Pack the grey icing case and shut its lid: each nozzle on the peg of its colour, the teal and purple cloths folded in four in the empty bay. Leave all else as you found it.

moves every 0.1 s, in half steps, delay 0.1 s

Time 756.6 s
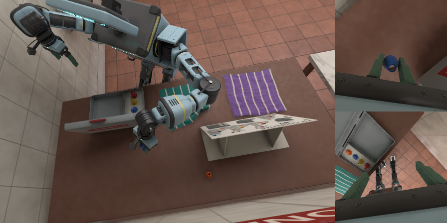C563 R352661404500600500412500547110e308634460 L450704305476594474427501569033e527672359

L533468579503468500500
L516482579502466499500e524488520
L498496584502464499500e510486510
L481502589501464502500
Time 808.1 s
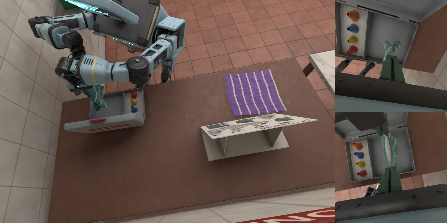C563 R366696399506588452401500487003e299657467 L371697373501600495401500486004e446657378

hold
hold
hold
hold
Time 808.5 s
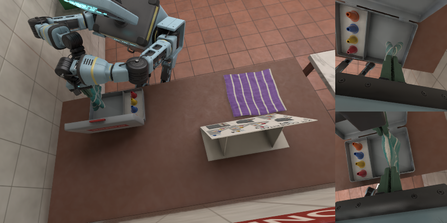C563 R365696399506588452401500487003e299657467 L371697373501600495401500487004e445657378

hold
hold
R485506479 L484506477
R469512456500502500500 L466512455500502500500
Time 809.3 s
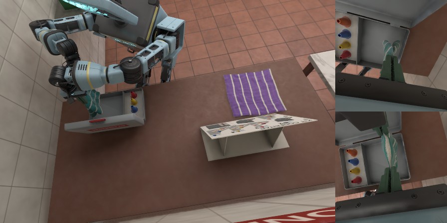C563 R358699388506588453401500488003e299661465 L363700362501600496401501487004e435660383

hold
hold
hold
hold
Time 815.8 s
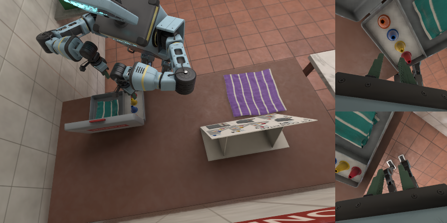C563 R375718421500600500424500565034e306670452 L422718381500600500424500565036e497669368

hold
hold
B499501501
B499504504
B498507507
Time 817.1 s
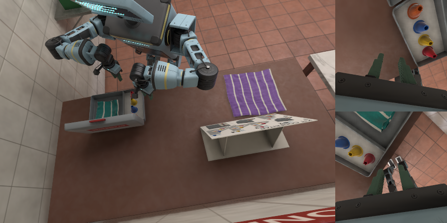C563 R400718413500600500417500556034e328670436 L451718378500600500417500556036e527669374

B490530529
B490532531
B489533533
B488535535
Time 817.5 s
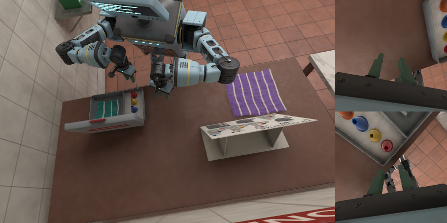C563 R422718409500600500413500548034e348670425 L475718379500600500412500548036e551669381

B488536536
B488537537
B487538539
B487539539
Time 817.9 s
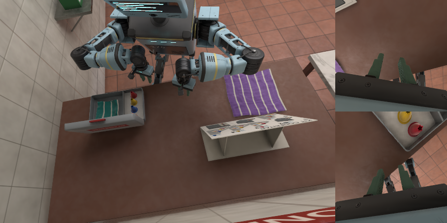C563 R448718406500600500408500538034e373670414 L505718382500600500407500538036e580669393

B487539539
B487540540
B486540540
B486540540
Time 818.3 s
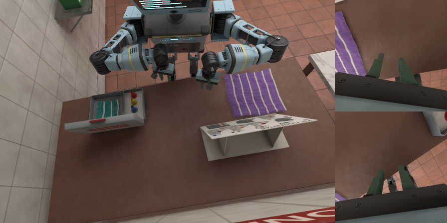C563 R476718406500600500404500527034e401670405 L535718389500600500404500527036e609669409

B487539540
B487539539
B487538538
B487537537
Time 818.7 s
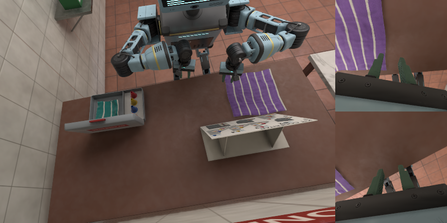C563 R504718409500600500401500516034e429670399 L565718400500600500401500515036e635669428

B488536537
B488535535
B489533533
B490532532
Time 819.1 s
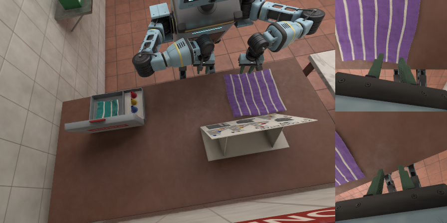C563 R528718416500600500400500505034e455670398 L590718412500600500400500505036e657669448

B491530530
B491528528
B491525525
B492523523
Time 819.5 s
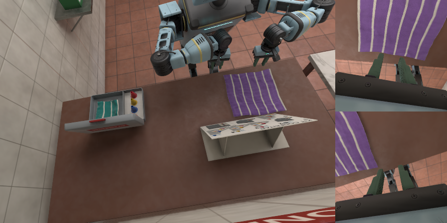C563 R547718422500600500400500497034e475670398 L609718424500600500400500496036e673669466

B493521521
B494519519
B495516516
B496513513
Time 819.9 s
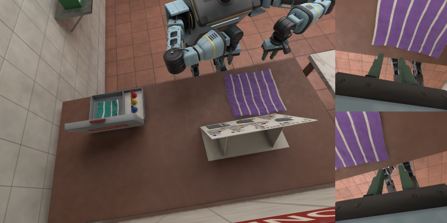C563 R560718428500600500400500491034e489670399 L621718433500600500400500490036e682669478

B497510510
B498507507
B499504504
hold
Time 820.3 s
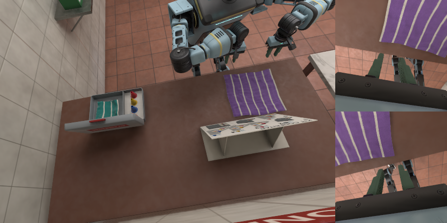C563 R565718430500600500401500489034e495670400 L626718437500600500401500488036e686669483

hold
R499504498
R500518497
R500534497 L500504497
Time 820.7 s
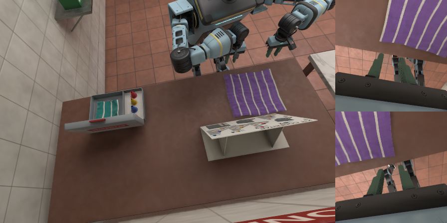C563 R565719430500600500401500489034e495671400 L626718437500600500401500488036e686669483

R500540497 L499524496
R500540497 L499544498
R500528497 L500548500
R500514497 L500538500
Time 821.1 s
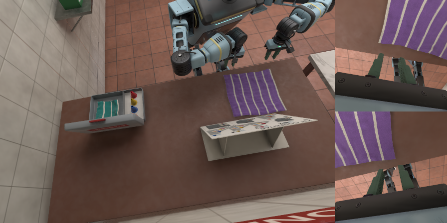C563 R565727429500600500401500489034e495676399 L626725436500600500401500488036e686673482

R500504500 L500522500
R500502500
hold
hold
R505522497 L505522494498502501500
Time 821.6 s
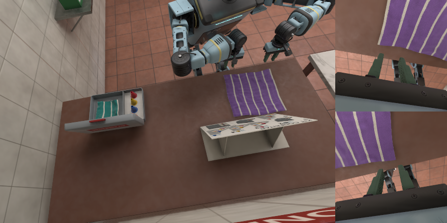C563 R565728429500600500401500489034e495677399 L626728436500600500401500488036e686675482

R508546494 L511546488
R511562492500502500500 L516560484500502500500
R510564490499504498500 L516562484500504500500e499524498
R509558492 L514556488
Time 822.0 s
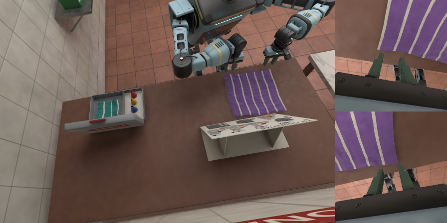C563 R566738428500600500401500490034e496684399 L628738434500600500401500490036e687680483

R505548494500502500500 L510548490500502500500
R505540497 L507542495
R503536498 L502536496
R502534499 L500534497
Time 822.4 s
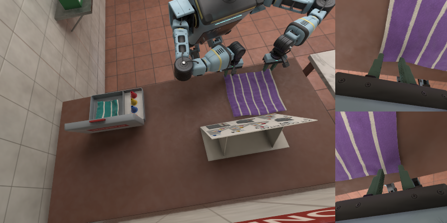C563 R568748426500600500400500491034e497689399 L630748432500600500400500491036e687685483

R500532500 L500532500
R500520500 L498520501
R500506500500502500489 L500506500500500500488
R501506502 L497506500
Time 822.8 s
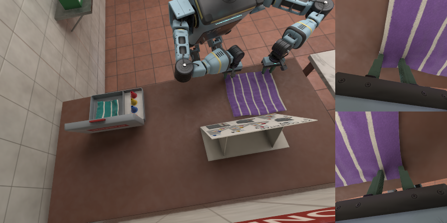C563 R568753426500600500400500491034e497691400 L630752432500600500400500491036e687687482

R503506500502500499490 L496506501500500500490
R506506501500500500490 L496506501500500500490
R506506501500500500491 L496506501501500502490
R506506501500500500493e506496498 L496506501501500502493
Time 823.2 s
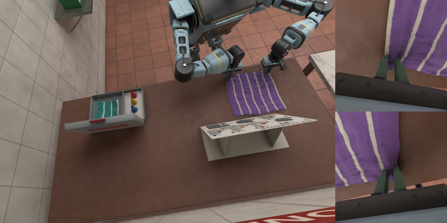C563 R569753427500600500400500492009e498691400 L629752432500600500400500491012e686687482

R504506499500500500495 L496506501500500500494e495498493
L498506501
hold
hold
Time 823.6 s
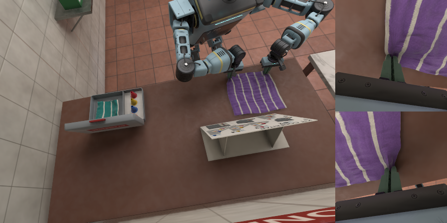C563 R570753427500600499400500492002e499690400 L628752432500600499400500491003e686686481

R499474496 L502474496500500500500
R500440490497500500500 L501440492497500500500
R501414487494500499500 L502414486494500499500
R499406488493500500500 L502406486494500499500
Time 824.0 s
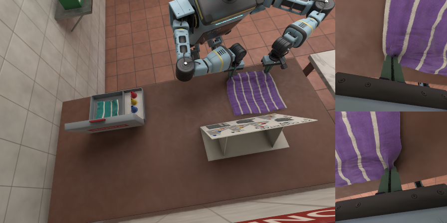C563 R570744425501600498400501491002e498684399 L628744430500600498400500492003e686682481

R498402487 L502402486494500499500e500446503
R500404486496500501500 L502404486494500499500
R500404486494500502500e501438504 L502404486496500498500
R501404487494500502500e501438509 L502404486496500498500e497474495
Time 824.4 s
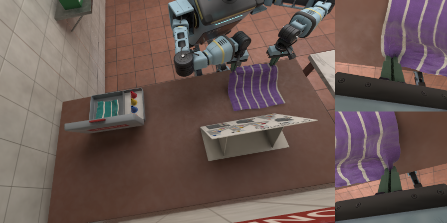C563 R570724422501600494400501491002e498672400 L629723427500600494400500492003e685671481

R501404487494500499500e501442509 L502404486494498499500e491458501
R500404486494500499500 L502406486494498499500e490446502
R500406486494500502500e500432517 L502404486494500499500e486448500
R500404486494500502500e497422524 L502404486494500499500e483454497
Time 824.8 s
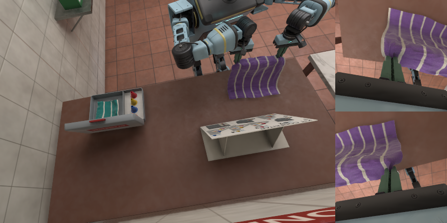C563 R570703419502599490400501491002e498659403 L629702424501599490400500491003e683662481

R502404486493500500500e500432524 L502404486494500499500
R501406484e503446522 L502404486494500499500
R500406486494500499500 L502406486494500499500
R501418487 L501418487496500498500
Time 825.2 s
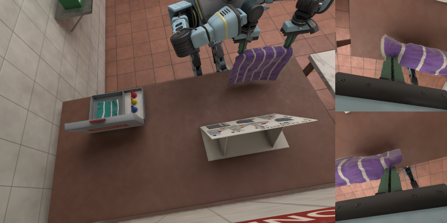C563 R570682416502599486400500491002e498646407 L629681422500599485400499492003e679652481

R501466494 L503468493
R499522498501502502500 L500522497502500499500
R500554490 L503556491
R501564480503500500500 L503564481503498500500
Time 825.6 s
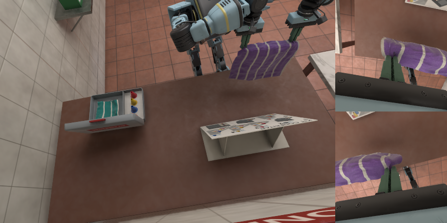C563 R570678415502599485400500491002e498647407 L629678420501599485400500492003e678653479

R502562464503500500500 L503562466503498500500
R503560452 L504560453503500500500e491522477
R506558445 L506558445
R506558442503500500500 L506558442
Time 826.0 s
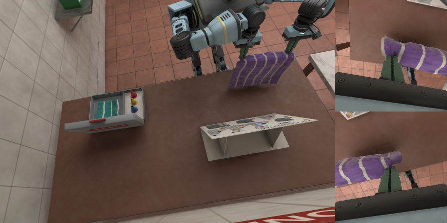C563 R571691407501599487400500491002e497655404 L630691412501599487400500491003e677658475

R505556441e496530491 L505556441
R505556441 L503558442502500499500
R504556443 L504556443
R506556442 L504556443
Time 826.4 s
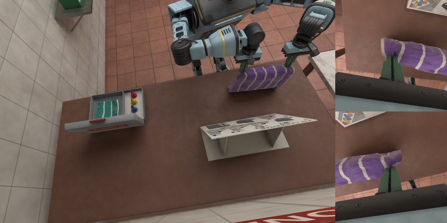C563 R572703395501599488400500491002e497662402 L631703400501599488400500492003e672665467

R506556442 L504556443500500500500
R506556442500500500500 L504556443e470524467
R506556442502500499500 L506554442e468520468
R506556442 L504554443500500500500
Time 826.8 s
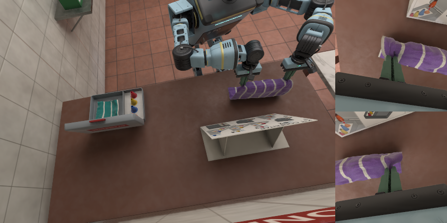C563 R573715383501599489400500491002e498669400 L632715388501599489400500491003e666670460

R504556443 L504556443
R505552451503500500500 L503554449503500500500
R501546484513500501500 L500546483513500501500
R499538523523500501500 L498538521523500501500
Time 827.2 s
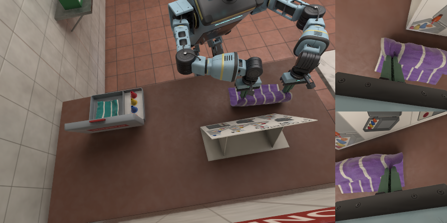C563 R574727372500600492400500491002e501676399 L633727377500600492400500492003e657676454

R495528549531500503500 L497530551530500501500
R495524562534500503500 L496524564534500503500
R494520565534500503500 L495520567534500503500
R494516558531500503500 L497518558531500503500e500508500
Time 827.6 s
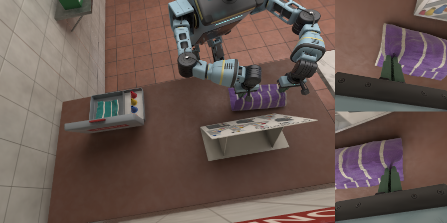C563 R573733383499599514400500491002e502682399 L632733388498599514400500492003e656680453

R495510535518500502500 L498510536520500501500
R498504511
R500502503503500500500
hold
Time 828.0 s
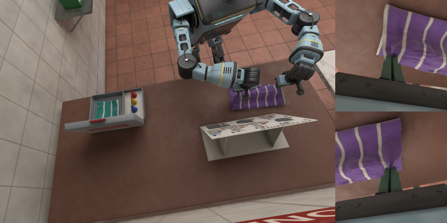C563 R573735389498597525400500491002e502683399 L632735394498597526400500492003e656680453

hold
hold
hold
R500514514490502500500 L501514512490502500500
R500526532480504499500 L502526523482504498500
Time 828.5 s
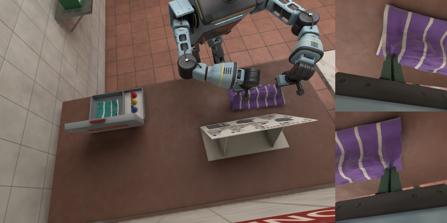C563 R573735389498597525400500492002e501683399 L632735394498597525400500492003e658681454

R501532543476506497500 L504532534477504499500
R502532545476506497500 L501532533474504498500
R500534539477504499500e490498500 L501532529477504499500
R500532532483504500500 L500532524481504501500
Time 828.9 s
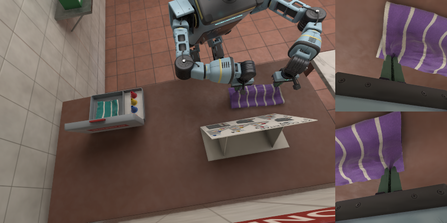C563 R573742398500600508400500495002e497684399 L632742401500600508400501495003e671684464

R499530520490502500500 L501532516488502501500
R499532513494502499500 L501532512496502501500
R499534506 L499532506e503510505
R500532503498500501514 L501532502500500500514e501508502
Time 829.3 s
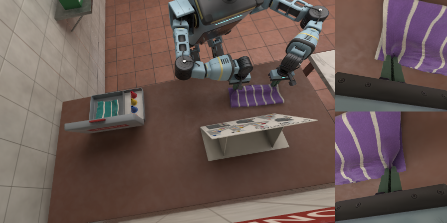C563 R573749402501600500400501497002e497687399 L632749404500600501400500497003e675687467

R497520502 L504520499
R494508502500500500522 L507508500500500500525
R492502499 L508502501
R493502497 L508502501
